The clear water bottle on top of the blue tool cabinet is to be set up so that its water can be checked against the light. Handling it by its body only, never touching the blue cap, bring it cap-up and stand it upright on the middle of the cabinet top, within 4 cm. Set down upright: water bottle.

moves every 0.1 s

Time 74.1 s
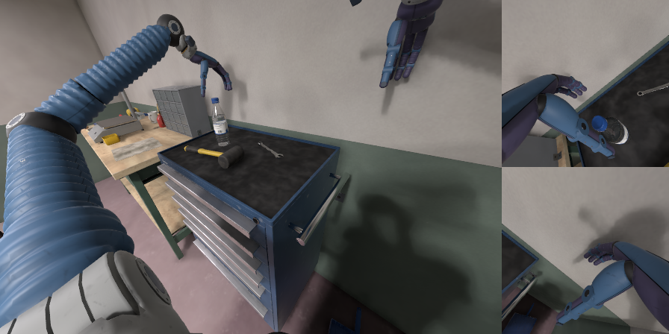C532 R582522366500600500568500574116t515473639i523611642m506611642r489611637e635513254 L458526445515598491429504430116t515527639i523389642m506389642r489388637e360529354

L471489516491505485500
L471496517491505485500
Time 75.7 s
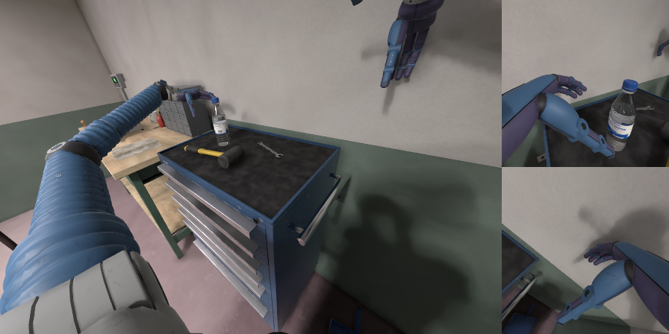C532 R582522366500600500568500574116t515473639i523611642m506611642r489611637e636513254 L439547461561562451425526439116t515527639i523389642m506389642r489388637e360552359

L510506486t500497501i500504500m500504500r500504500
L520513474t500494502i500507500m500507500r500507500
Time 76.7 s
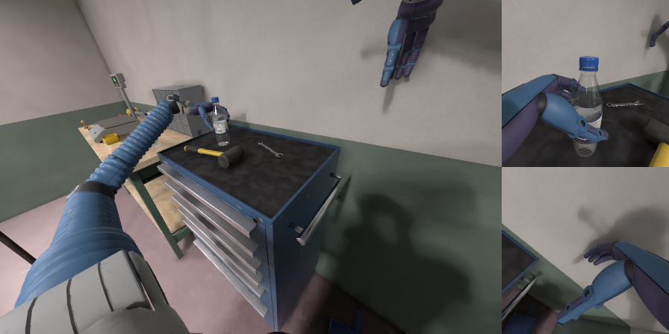C532 R582522366500600500568500574116t515473639i523611642m506611642r489611637e636513254 L457560440561562451425526439071t515505645i523419642m506418642r490418637e357586354

Lt500497498i500511500m500511500r500511500
Lt500497499i500505500m500498500r500505500
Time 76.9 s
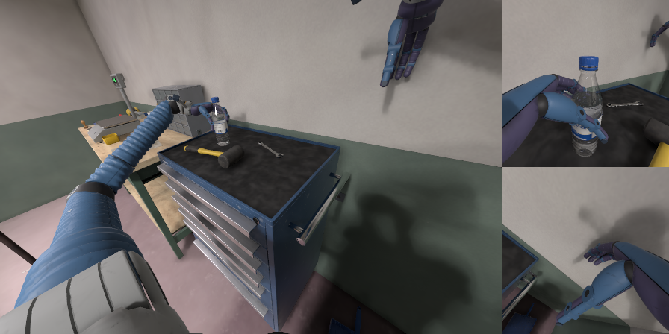C532 R582522366500600500568500574116t515473639i523611642m506611642r489611637e636513254 L457560440561562451425526439070t515506641i523421643m506420643r490423638e357586354

Lt500492504i499506499m500504499r500501500
Lt501478506i499512497m500507497r500503499
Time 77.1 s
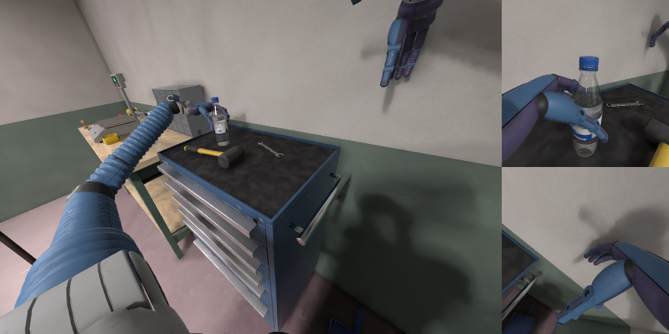C532 R582522366500600500568500574116t515473639i523611642m506611642r489611637e636513254 L457560440561562451425526439068t515504643i523422643m506420643r490423638e357586354

Lt501467505i498519495m500512497r500505499
hold
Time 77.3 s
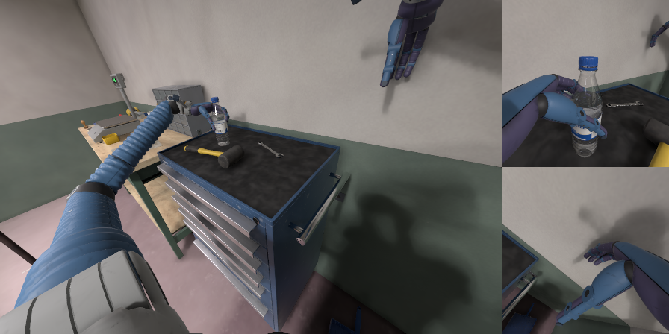C532 R582522366500600500568500574116t515473639i523611642m506611642r489611637e636513254 L457560440561562451425526439061t515498646i523423642m506421642r489423638e357586354

Li498519495m500512497r500506499
Lt501476501i499520495m500513496
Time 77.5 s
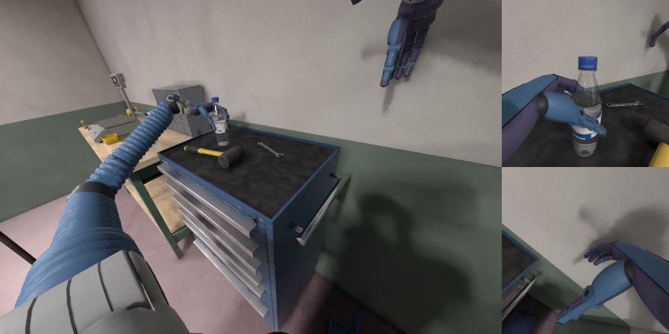C532 R582522366500600500568500574116t515473639i523611642m506611642r489611637e636513254 L457560440561562451425526439060t515497646i523423642m506421642r489423638e357586354

Lr500507498
hold
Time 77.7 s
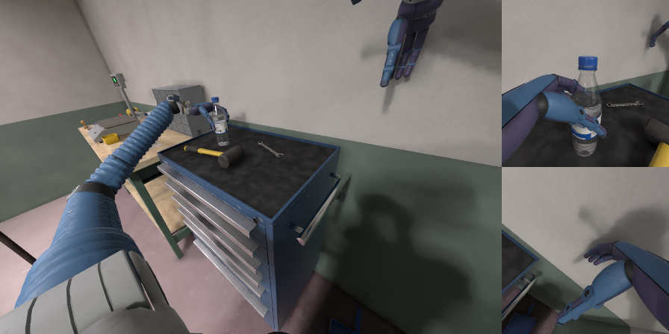C532 R582522366500600500568500574116t515473639i523611642m506611642r489611637e636513254 L457560440561562451425526439062t515499645i523423642m506421642r489424637e357586354

hold
hold
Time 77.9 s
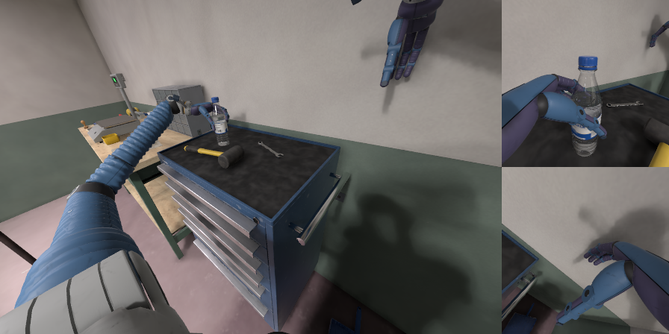C532 R582522366500600500568500574116t515473639i523611642m506611642r489611637e636513254 L457560440561562451425526439062t514499645i523423642m506421642r489424637e357586354

Li498519495m499512497r501505499
hold
hold
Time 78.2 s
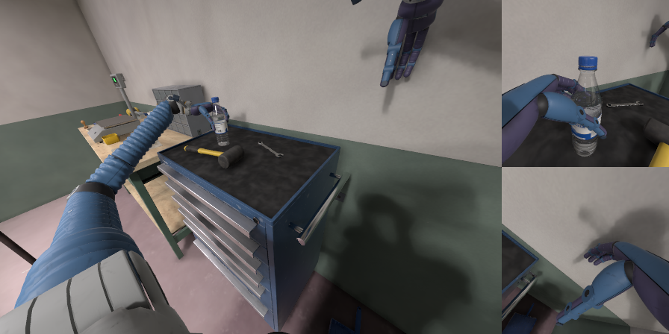C532 R582522366500600500568500574116t515473639i523611642m506611642r489611637e636513254 L457560440561562451425526439062t514499645i523423642m506421642r490423637e357586354

hold
L500497498
L500496497
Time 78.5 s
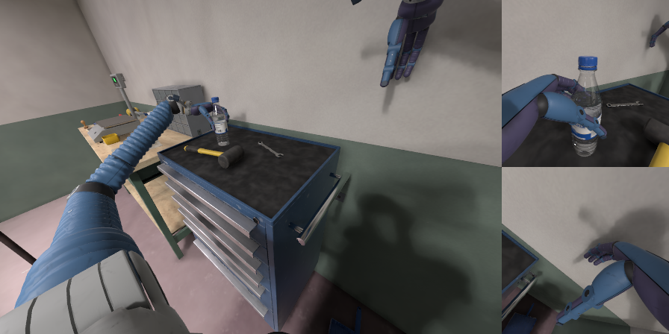C532 R582522366500600500568500574116t515473639i523611642m506611642r489611637e636513254 L457560440561562451425526439062t514499645i523423642m506421642r490423637e357586354

L500495497
hold
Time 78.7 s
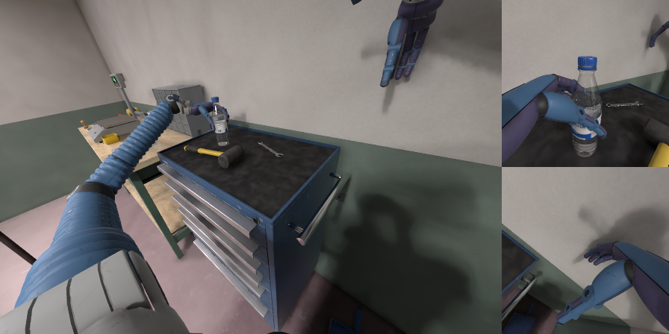C532 R582522366500600500568500574116t515473639i523611642m506611642r489611637e636513254 L457560440561562451425526439062t514499645i523423642m505421642r490423638e357586353

R500498498
hold
